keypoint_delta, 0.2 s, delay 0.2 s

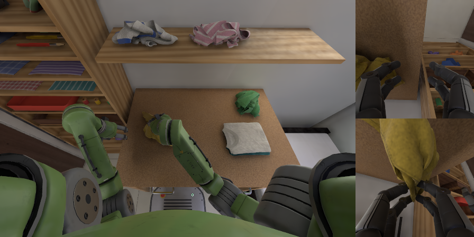R -103 547 330, -34 73 59, -83 7 -56, 2, tips 18 -9 147, 18 9 147, -18 8 147, -18 -8 147. L -300 576 274, 0 97 25, -100 0 0, 59, tips 18 38 147, 18 -38 147, -18 -38 147, -18 38 147. Base. Head 0 57. Camera 1523, 0 84 54, 100 0 0

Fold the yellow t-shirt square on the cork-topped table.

R498493503498502496505502501t501526484i500464476m500464476r500536476 L500500500496499499505499499t500500500i500500500m500500500r500500500 B500500500
